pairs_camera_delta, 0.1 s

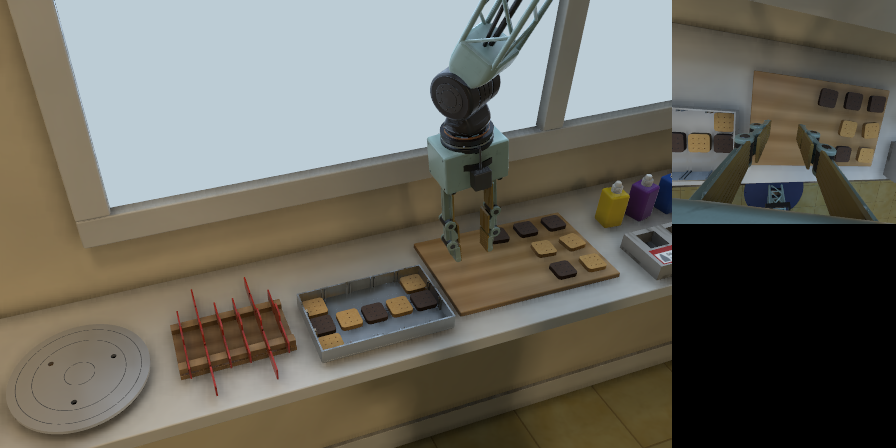R 261 36 1273, 16 76 63, 94 -30 13, 52. Camera 873, -1 -80 -60

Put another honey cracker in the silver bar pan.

position x=+49 y=-10 z=+12 rotation rx=-0.8 ry=-0.6 rz=+2.5
